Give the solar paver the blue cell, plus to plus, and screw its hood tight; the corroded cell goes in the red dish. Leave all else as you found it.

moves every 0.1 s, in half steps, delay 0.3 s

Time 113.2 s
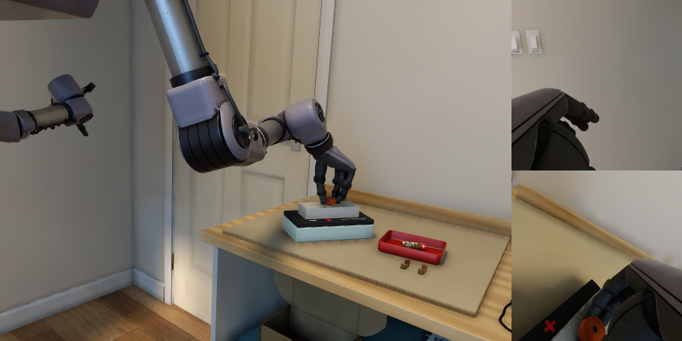C512 R544566489499600501585500552024t511527624i522566625m505566626r488543556l472540551e481523405 L349540577509578562587524456096t515512623i526395624m505394625r484394622l460398603e346528459

R485464495506498483500t501493500i501506500m500506500r500499502l500499502
R474464488510498475500t502497500i500504501m500502500r500499505l500499504
R464462484511496468500t503496500i500505500m500504500r500499506l500499504
R459458481514496465500t502495500i501507500m500506500r500499506l500499505
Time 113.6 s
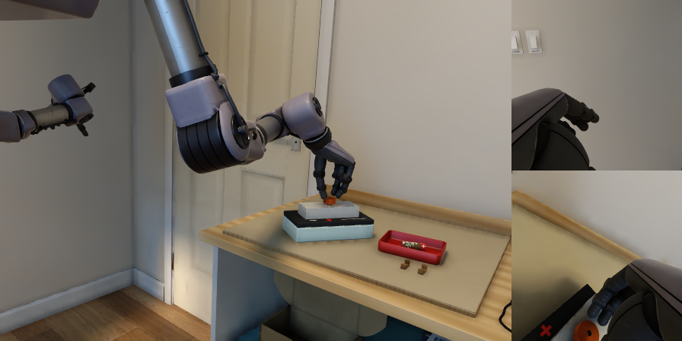C512 R544561489504600503585496552026t511527624i522567625m505568626r488543556l472540551e481523404 L349540577509578562587524456096t515512623i526395624m505394625r484394622l460398603e346528459

R456456480516496464500t502492500i501510500m500509500r500499505l500499504
R456458480514496465500t501490500i501510500m500510500r500499504l500499504
R459462483512496470500m500506500
R465468486510496477500i500502500
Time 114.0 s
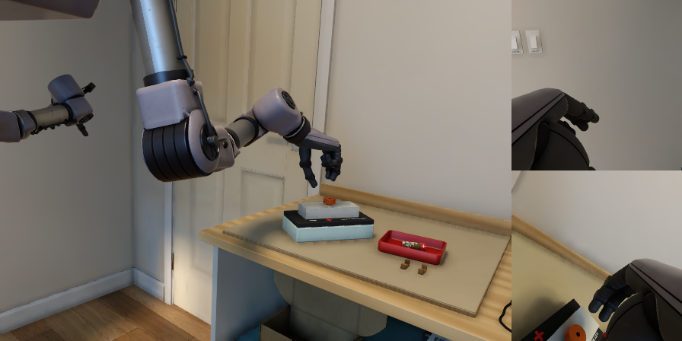C512 R537552486527596512580471552040t514520624i523575625m505574626r489541563l473539556e470525396 L349540577509578562587524456096t515512623i526395624m505394625r484394622l460398603e346528459

R480482493506498487500i500499500
R492494497
hold
hold
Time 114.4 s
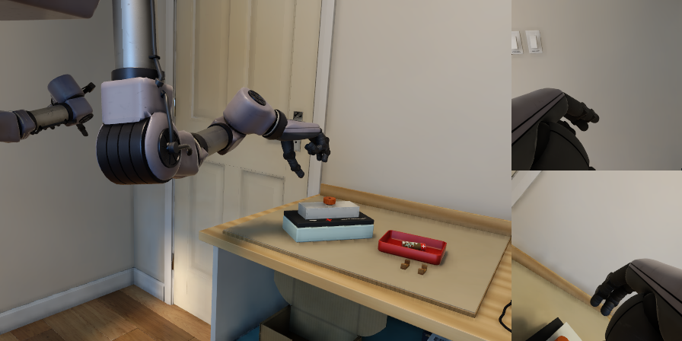C512 R529544483545587520571452551056t515512624i524583625m505582626r489540566l473538559e458526388 L349540577509578562587524456096t515512623i526395624m505394625r484394622l460398603e346528459

hold
hold
R501502502
hold
hold
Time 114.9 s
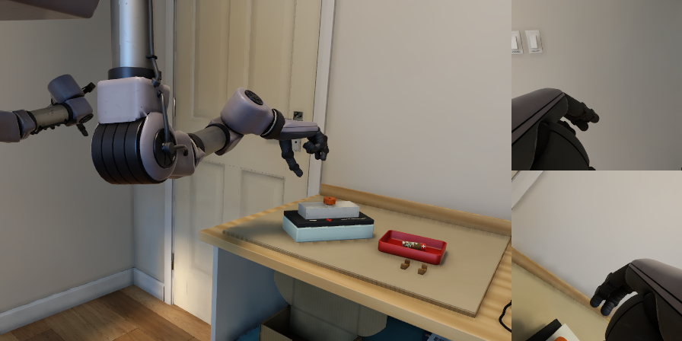C512 R529544483545587520571451551055t515512624i524582625m505582626r489540566l473538559e456526387 L349540577509578562587524456096t515512623i526395624m505394625r484394622l460398603e346528459

hold
hold
hold
hold
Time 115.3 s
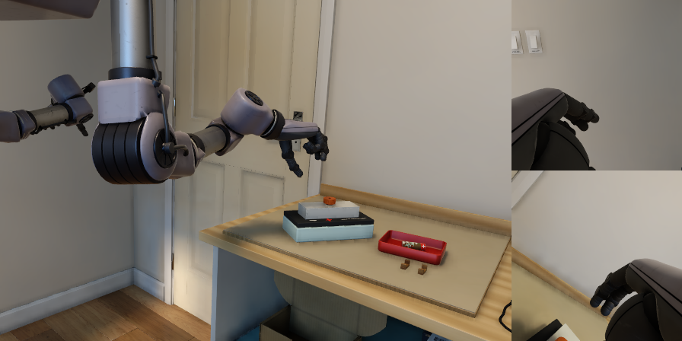C512 R529544483545587520571451551055t515512624i524582625m505582626r489540566l473538559e456526387 L349540577509578562587524456096t515512623i526395624m505394625r484394622l460398603e346528459

hold
hold
hold
hold
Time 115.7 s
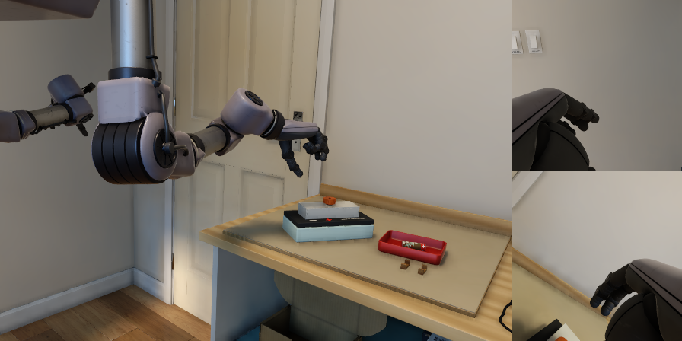C512 R529544483545587520571451551055t515512624i524582625m505582626r489540566l473538559e456526387 L349540577509578562587524456096t515512623i526395624m505394625r484394622l460398603e346528459

hold
hold
hold
hold
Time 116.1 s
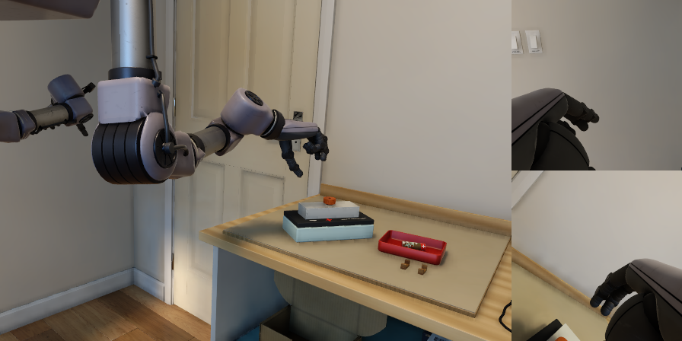C512 R529544483545587520571451551055t515512624i524582625m505582626r489540566l473538559e456526387 L349540577509578562587524456096t515512623i526395624m505394625r484394622l460398603e346528459

done
